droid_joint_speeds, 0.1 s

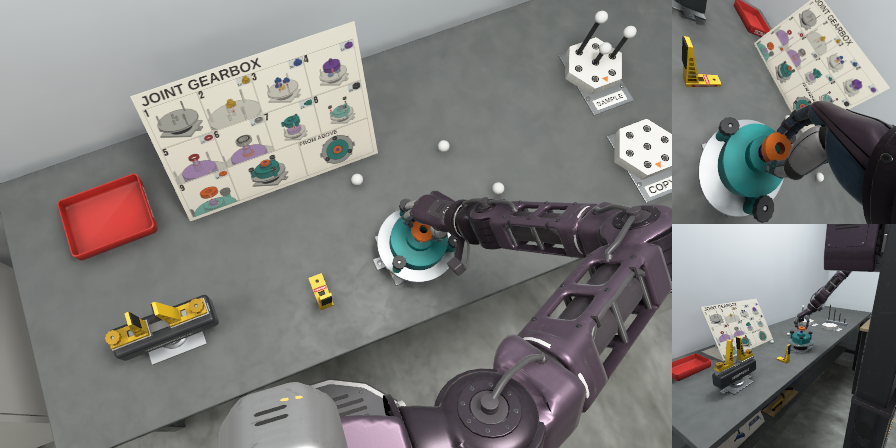R joints 62 64 -118 91 -3 -4 76, 407 -282 138, 0 0 -100, 81 58 0, 37, tips 12 14 105, 20 62 105, 5 64 105, -9 36 47, -18 35 43. Torso joints 926. Base. Camera 111 -36 1207, 31 -9 -95, -28 -96 0

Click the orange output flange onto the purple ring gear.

[-0.17, -0.03, 0.15, -0.09, -0.04, 0.02, -0.01, 0.73, 0.000, 0.000, 0.000, 0.000, 0.000, 0.000, 0.000, 0.000, 0.000, 0.000, 0.000, 0.000, 0.000, 0.000, 0.000, 0.000, 0.000, 0.000, 0.00]
